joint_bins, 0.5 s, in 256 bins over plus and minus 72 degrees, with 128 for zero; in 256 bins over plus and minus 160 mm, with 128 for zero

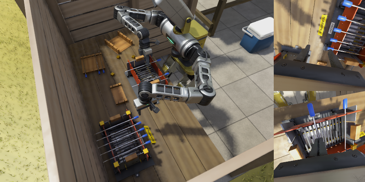R joints 103 29 -86 129 -79 74 -76, 283 3 174, 2 31 -95, 5 95 31, 4. L joints 109 57 -95 86 -81 101 -63, 475 337 207, 0 0 -100, 100 -5 0, 60. Torso joints 327. Base. Camera 688 748 1096, -22 -51 -83, -90 44 -4

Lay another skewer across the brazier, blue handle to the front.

124 128 124 130 121 125 130 0 128 128 128 128 128 128 128 140 128 128 128 128
